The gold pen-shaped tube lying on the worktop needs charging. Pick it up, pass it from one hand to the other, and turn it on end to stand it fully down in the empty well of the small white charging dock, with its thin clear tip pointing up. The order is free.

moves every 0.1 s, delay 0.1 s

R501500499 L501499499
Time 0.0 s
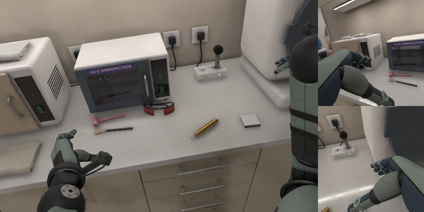C539 R588603413429568519545524586081t513490603i518589604m503590605r489590602e567555340 L445602339521565573576537446081t513510603i518411604m503411605r489410602e460585221

hold
Li501500500r500509501
Lm501500500r500536496
Li502500500m502500500r502554473
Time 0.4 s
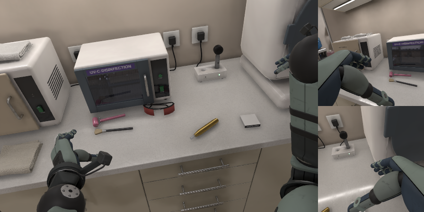C539 R588603413429568519545524586081t513490603i518589604m503590605r489590602e567555340 L445602339521565573576537446081t513510603i518411604m503411605r489415603e460585221

Lr502546457
Lr502523461
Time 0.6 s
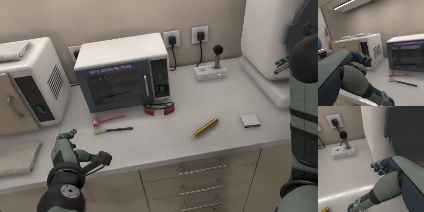C539 R588603413429568519545524586081t513490603i518589604m503590605r489590602e567555340 L445602339521565573576537446081t513510603i519411604m505411605r490455590e460585221

hold
Lr500501493
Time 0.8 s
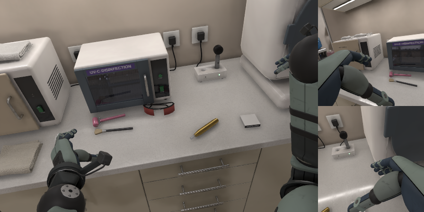C539 R588603413429568519545524586081t513490603i518589604m503590605r489590602e567555340 L445602339521565573576537446081t513510603i520411604m505411605r491467562e460585221

Lr500500495
R501496499 L501497499
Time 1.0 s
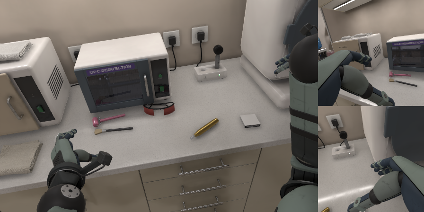C539 R588603413429568519545524586081t513490603i518589604m503590605r489590602e567555340 L445602339521565573576537446081t513511603i520411604m505411605r491467559e460585221

R501489499e499491500 L501490499e500491501
R501481499e499482500 L501481499e500482501
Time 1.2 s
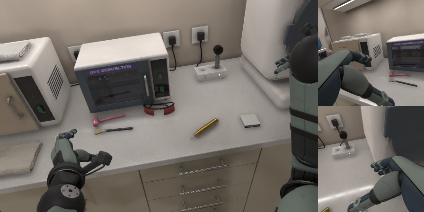C539 R588602413429568519545524586081t513490603i518589604m503590605r489590602e567554340 L445601339521565573576537446081t513511603i520411604m505411605r491467556e460583221

R501476499e500478500 L501475499e500477501
R501475499e500478499 L501474499e501477501
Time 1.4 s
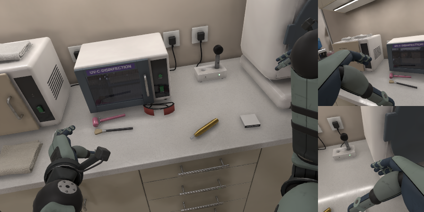C539 R588596413429568519545524586081t513490603i518589604m503590605r489590602e567549340 L445595339521565573576537446081t513511603i520411604m505411605r491467556e460578221

R500476500e500479499 L501476499e500478501
R500480500e499479501 L500480499e499480501
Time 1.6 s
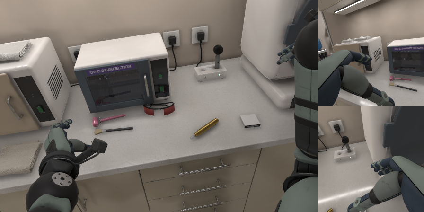C539 R588592413429568519545524586081t513490603i518589604m503590605r489590602e567545339 L445591339521565573576537446081t513511603i520411604m505411605r491467556e460573221

R501489499e498483504 L500489499e498485500
Le498494500
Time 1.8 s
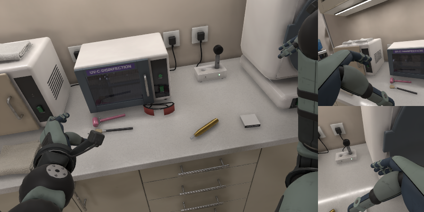C539 R588588413429568519545524586081t513490603i518589604m503590605r489590602e567541340 L445587339521565573576537446081t513511603i520411604m505411605r491467556e460570221

L501500500
hold
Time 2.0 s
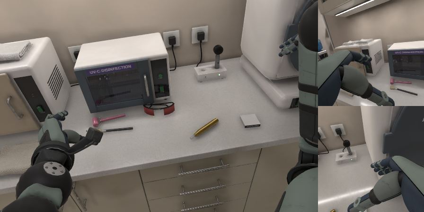C539 R588589413429568519545524586081t513490603i518589604m503590605r489590602e567540340 L445587339521565573576537446081t513511603i520411604m505411605r491467556e460570221

hold
R500499499 L502500500i500501501
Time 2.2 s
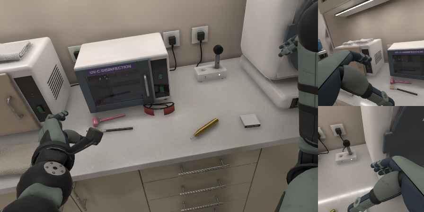C539 R588589413429568519545524586081t513490603i518589604m503590605r489590602e567540340 L445587340521565573576537446081t513511603i520411604m505411605r491467556e460570221

R498500500500497498500t500503501i500497501m500496500r500496500e502499496 L508506505502501501500t500497501i500506501m500504500
R494501503499493495500t500507501i500493501m500493500r500493500e504499495 L515513511504501501500t500493501i500510501m500507500
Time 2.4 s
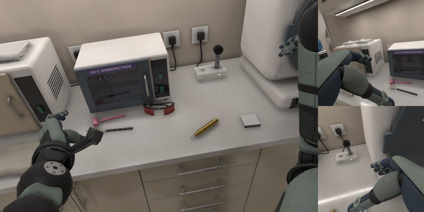C539 R588589413429568518545524586081t513490603i518589604m503590605r489590602e567540340 L445587340521565573576537446081t513511603i520411604m505411605r491467556e459570222

R490502505498489492500t500510501i500490501m500490500r500490500e502500501 L522521520507502502500t500490501i500511500m500510500
R488504507498486490500t500511500i500489500m500489500r500489500e502500503 L529527527508503502500t500489500m500511500
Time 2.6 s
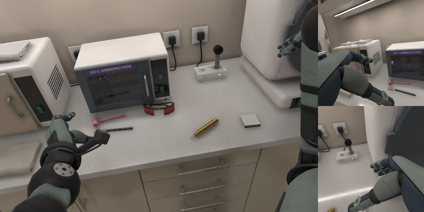C539 R585589414432573511538522590074t513496605i518582606m503583605r490583602e568540339 L450592345521561576574541447073t513504605i520422606m505417605r491467556e458571225

R486505507498484490500t500505501i500499500m500499500r500495500e504500503 L532530529508503502500t500489500i500506499m500511500
R485505507498484490500t500518500i500491501m500495500r500495500e501501506 L533530529507503502500t500489500i500507500m500512500
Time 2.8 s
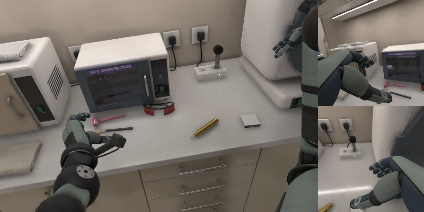C539 R582591415437578502529521593064t513501605i518577605m503578605r490577602e568540340 L457599352521557579572546448061t513498604i520425605m505424605r491467556e455573232

R486504506498484490500t500501500i500498500m500498500r500499500 L534530527505503502500t500489500i500510500m500512500
R485504505498484490500t500504500i500498500m500498500r500498500 L535530527504503502500t500496500i500502500m500501500
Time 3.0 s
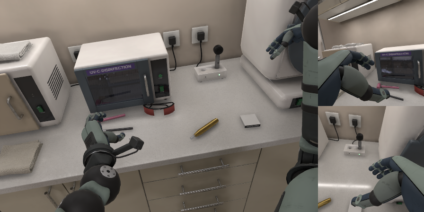C539 R579592416444582494519520596053t513509605i518574606m503577605r490576602e568540342 L464605358522555581570549448049t513492605i520430605m505431605r491467556e453574240

R484505505497483491500t501517497i500490499m500492499e502502508 L535529527502503502500t501484498i500508499m500506498r500499498
R483505505497483492500t500497499i500501499m500498500e505501507 L535528527501503501500t500499500i500502500m500502500r500499500
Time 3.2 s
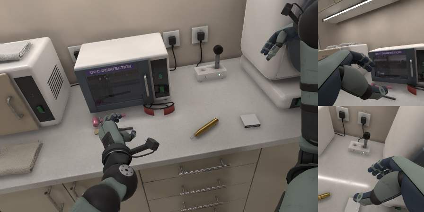C539 R575593417451586486509521597053t513509605i518573606m503576605r490576602e568541344 L471612365523554581568550447044t513488604i520432605m505432605r491466555e453576250

R483504505498483492500t500505500i500496500m500496500 L537527526499503501500t500497500i500505500m500505500
R483504505497483493500t500488500i500506500m500502500 L537526525497503501500t500491499i500506500m500506500r501500500
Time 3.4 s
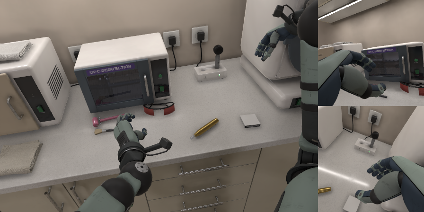C539 R573594418456588480500522598045t513514604i518570605m503573605r490575602e569541346 L477616369524554581567551446036t513484604i520435605m505435605r491466555e454578260

R482504504497482493500i500503500e507503511 L537526524495503501500t499500500i500501500m500501500r500501500
R481504504497482494500t500493500m500502500e508502510 L538526524493503500500t500494499i500503499m500503499
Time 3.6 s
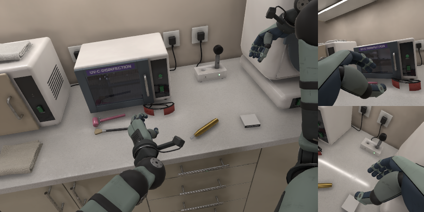C539 R569595419464589473489525596051t513509605i518572606m503573605r490575602e570542348 L484622375526557578566549443031t513481604i520438605m505438605r492466555e457579269

R481504503497482495500e508503512 L538524523491503499500t500505500i500498500m500498500
R480504502497482495500e509503513 L539524522489504499500
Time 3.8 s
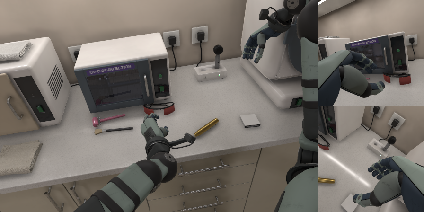C539 R565596420472590467477527593057t513505605i518574605m503574605r490575602e572542351 L492628381527561574564546439030t513480604i520438605m505438604r491467555e461581278

R479504502497482496500e509505515 L541524522486504499500t500505501m500498501
R479504502497482497500e510506517 L540522521484503499500
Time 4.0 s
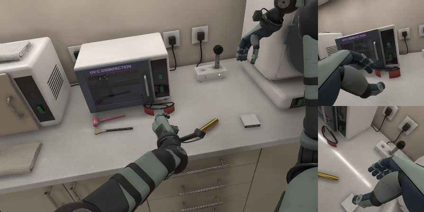C539 R561597420481590462465530589058t513504605i518574605m503574605r490575602e574543353 L501634386531567568563539433034t513483604i520437605m505437605r491467555e467582286

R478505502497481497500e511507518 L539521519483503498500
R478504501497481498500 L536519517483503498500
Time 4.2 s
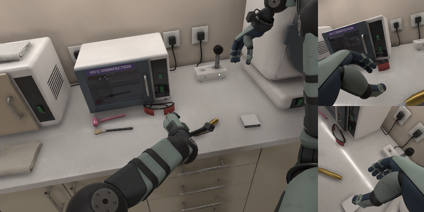C539 R555599421491589456451534580058t513504605i518574605m503575605r490575602e576545357 L511640392534576556561527426036t513485605i520437605m505436605r491467555e474584294

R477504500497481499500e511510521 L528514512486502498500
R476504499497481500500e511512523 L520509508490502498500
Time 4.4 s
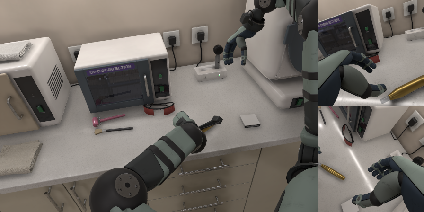C539 R552600421496589454444536574058t513504605i518574605m503575605r490575602e578547361 L517643395536580548561519423036t513485605i520437605m505436605r491467555e480585299

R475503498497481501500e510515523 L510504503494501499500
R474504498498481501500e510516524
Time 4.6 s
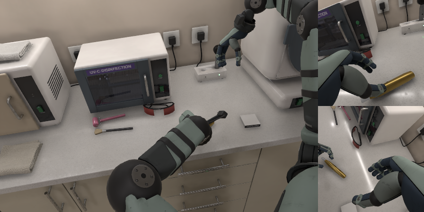C539 R545601421504587452431538562058t513504605i518574605m503575605r490575602e580549366 L521645396538583542560512421036t513485605i520437605m505436605r491467555e483586301

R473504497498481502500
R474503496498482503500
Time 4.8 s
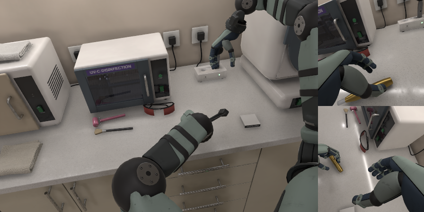C539 R541601420509587451424538553058t513504605i518574605m503575605r490575602e581553371 L520645396538583541560512421036t513485605i520437605m505436605r491467555e483586301

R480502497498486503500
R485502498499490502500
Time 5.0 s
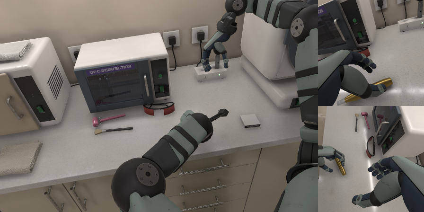C539 R536602420514586451418537543058t513504605i518574605m503575605r490575602e582556375 L520645396538583541560512421036t513485605i520437605m505436605r491467555e483586301

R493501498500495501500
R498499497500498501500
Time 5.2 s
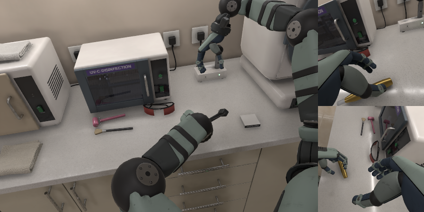C539 R533602420516586452414536537058t513504605i518574605m503575605r490575602e581558377 L520645397538583541560512421036t513485605i520437605m505436605r491467555e483586301

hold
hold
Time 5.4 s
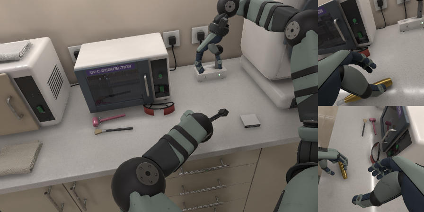C539 R533602420515586452414536536058t513504605i518574605m503575605r490575602e582558377 L521645396538583542560512421036t513485605i520437605m505436605r491467555e483586301

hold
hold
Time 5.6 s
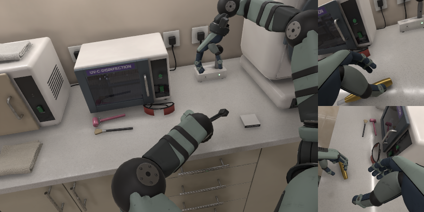C539 R533602420515586452414536536058t513504605i518574605m503575605r490575602e582558377 L520645396538583542560512421036t513485605i520437605m505436605r491467555e483586301

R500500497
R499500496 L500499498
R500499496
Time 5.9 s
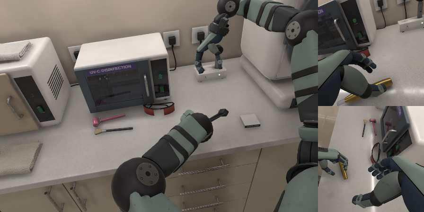C539 R533602419515586452414536536058t513504605i518574605m503575605r490575602e581558377 L520645396538583541560512421036t513485605i520437605m505436605r491467555e483586301

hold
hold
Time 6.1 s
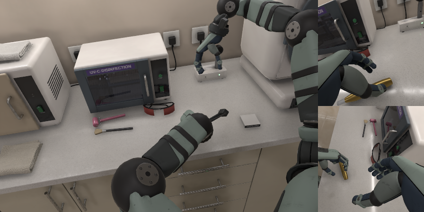C539 R533602419515586452414536536058t513504605i518574605m503575605r490575602e581558377 L520645396538583542560512421036t513485605i520437605m505436605r491467555e483586301

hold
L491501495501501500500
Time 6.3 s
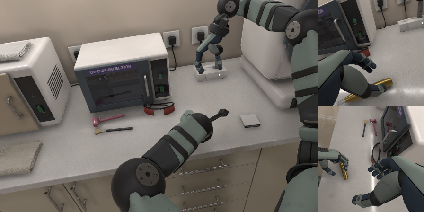C539 R533602419515586452414536536058t513504605i518574605m503575605r490575602e581558377 L520645396538583542560512421036t513485605i520437605m505436605r491467555e483586301

L481503492501503500500
L469506488500504500500
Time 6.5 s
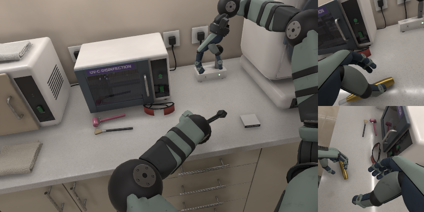C539 R533602419515586452414536536058t513504605i518574605m503575605r490575602e581558377 L517646395539582541558513420036t513485605i520437605m505436605r491467555e479586299

L463510486500505500500
L466515487500505500500
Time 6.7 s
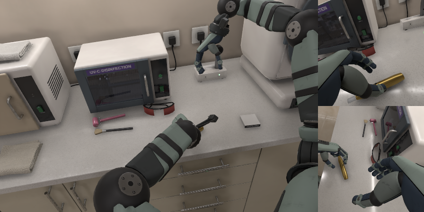C539 R533602419515586452414536536058t513504605i518574605m503575605r490575602e581558377 L509648392540583540556513418036t513485605i520437605m505436605r491467555e473586294

L474519490500504500500e478516488
L486521494
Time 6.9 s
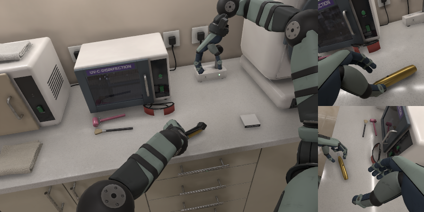C539 R533602419515586452414536536058t513504605i518574605m503575605r490575602e581558377 L503652390541583539553513416036t513485605i520437605m505436605r491467555e468589291

L495521497500501500500
L499516499
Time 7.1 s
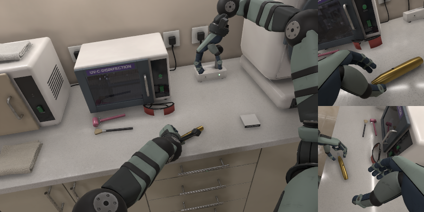C539 R533602419515586452414536536058t513504605i518574605m503575605r490575602e581558377 L502658389541583538552513416036t513485605i520437605m505436605r491467555e467593291

R500499498 L500509499
L500504498
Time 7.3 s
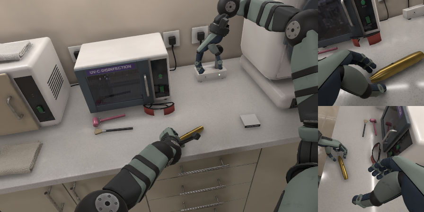C539 R533602419515586452414536536058t513504605i518574605m503575605r490575602e581558377 L502659389542582538552513416036t513485605i520437605m505436605r491467555e466594292

L500503498t499500500
hold
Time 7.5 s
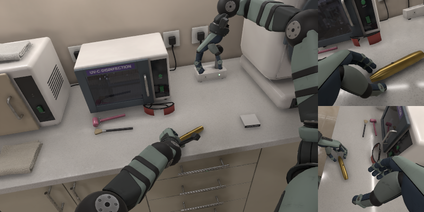C539 R533602419515586452414536536058t513504605i518574605m503575605r490575602e581558377 L502659389542582538552513416036t515485604i520437605m505436605r491467555e466594292

Lt497501500
Lt497498500i500501500m500502500
Lt498495500i500504500m500505500
L501501499m500505500
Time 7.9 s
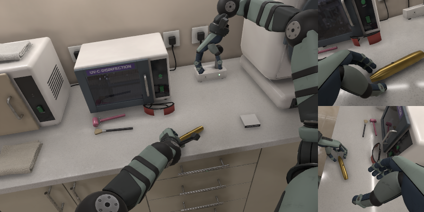C539 R533602419515586452414536536058t513504605i518574605m503575605r490575602e581558377 L502659389542582538552513416035t514484605i520437605m505437605r491467555e466594292

Li500504500m500505500
Lt498495500i500504500m500505500
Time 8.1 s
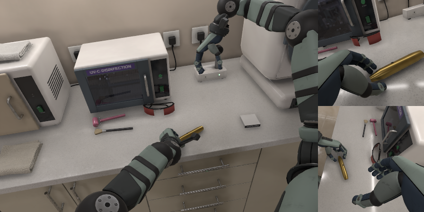C539 R533602419515586452414536536058t513504605i518574605m503575605r490575602e581558377 L502659389542582538552513416029t515482605i520440605m505441605r491467555e466594292

Li500504500m500505500
Lt498496500i500504500m500505500
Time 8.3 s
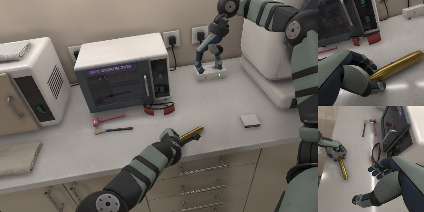C539 R533602419515586452414536536058t513504605i518574605m503575605r490575602e581558377 L502659389542582538552513416025t515480605i520442605m505443605r491467555e467594292

Lt498495500i500504500m500505500
Lt498495500i500504500m500505500
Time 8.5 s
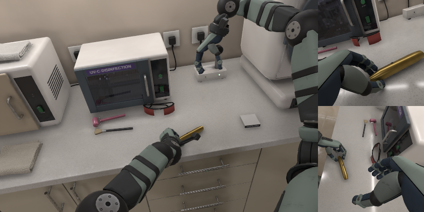C539 R533602419515586452414536536058t513504605i518574605m503575605r490575602e581558377 L502659389542582538552513416020t514478605i520445605m505446606r491467555e467594292

Lt499495500i500504500m500506500
Lt499499499m500506499
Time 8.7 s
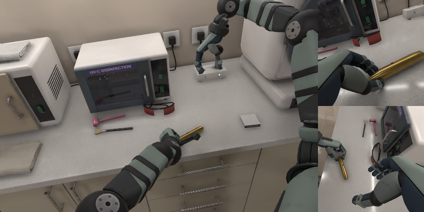C539 R533602419515586452414536536058t513504605i518574605m503575605r490575602e581558377 L502659389542582539552513416016t513475605i520446605m505448606r491467555e466594292

Li500499500m500506499
L500501497t499500499
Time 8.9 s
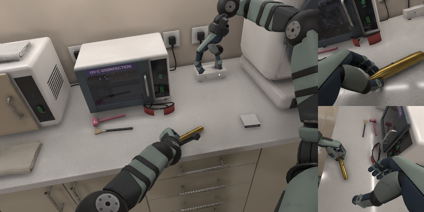C539 R533602419515586452414536536058t513504605i518574605m503575605r490575602e581558377 L502659389541582539552513416015t513476605i520447605m506450606r491467555e466594292

L497499497500502500500t500492499i500503500m499503499
L491497497500504500500t501487497i499506498m499505497r500499498
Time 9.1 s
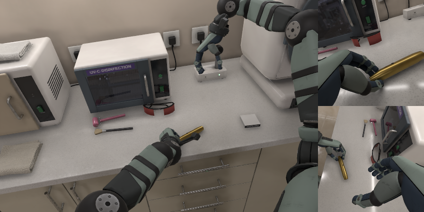C539 R533602419515586452414536536058t513504605i518574605m503575605r490575602e581558377 L501659389542582539552513416016t513476604i520446605m506450606r491467555e466594291

L480496498500507500500t501483496i499508498m499506497r500500497
L471496498500510500500t501489497i499505498m500504497
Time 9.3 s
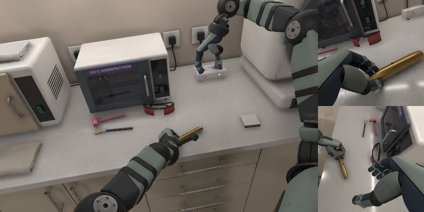C539 R533602419515586452414536536058t513504605i518574605m503575605r490575602e581558377 L498658389544582536547513413012t513474605i520448605m505451605r491466554e464594289

L466497498500511500500m500504498r500500498
L464498498500511500500r500500498
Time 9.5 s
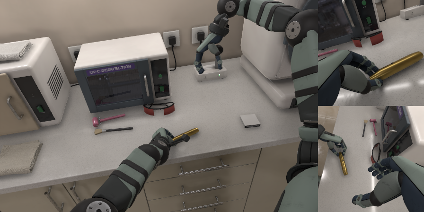C539 R533602419515586452414536536058t513504605i518574605m503575605r490575602e581558377 L492658388546582533542513410012t513474605i520447605m505450605r491467552e461595286

L464498498500509500500r500500498
L464499499500508500500
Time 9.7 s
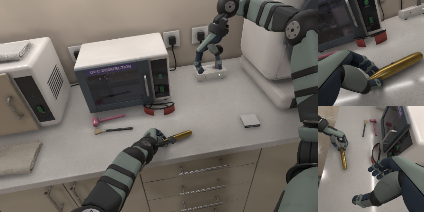C539 R533602419515586452414536536058t513504605i518574605m503575605r490575602e581558377 L482658388549583529533513407012t513474605i520447605m505450605r491466551e460596284

L464499500500507500500t501491497r500499498
L464499500500506500500
